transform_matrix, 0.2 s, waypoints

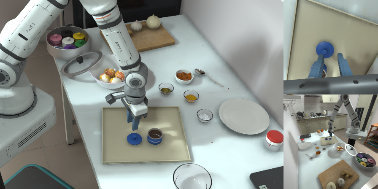R 281 -356 80, 0 1 -100, 46 89 1, 30. Base. Camera -519 -874 1086, 63 39 -67, 57 -82 7
matrix: -0.886 0.463 0.003 0.281 0.463 0.886 0.007 -0.356 0.000 0.008 -1.000 0.080; gripper: 0.030
base: 0.000 0.000 0.000

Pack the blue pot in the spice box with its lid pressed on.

matrix: -0.886 0.463 0.001 0.275 0.463 0.886 0.001 -0.373 -0.001 0.001 -1.000 0.064
base: 0.000 0.000 -0.001
